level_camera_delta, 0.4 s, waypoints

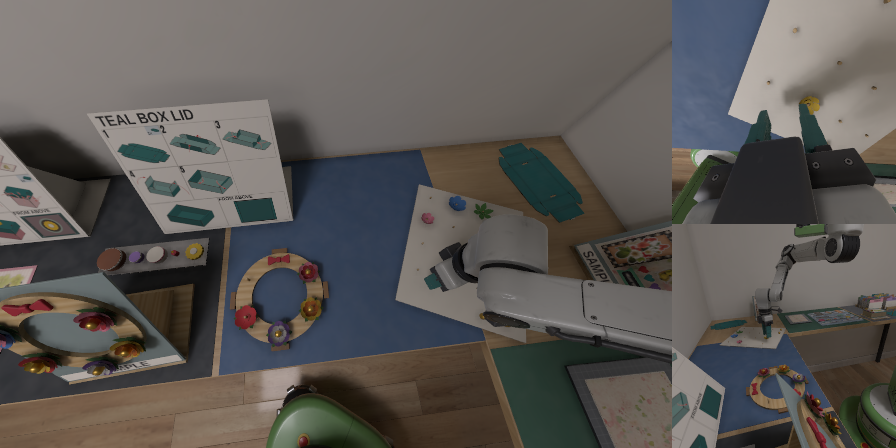R 238 518 97, 0 100 0, 92 0 38, 42. Base. Head 29 66. Camera 575, 0 91 41, 100 0 0

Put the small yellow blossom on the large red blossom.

R540512507500495500500 B500500500 E498499
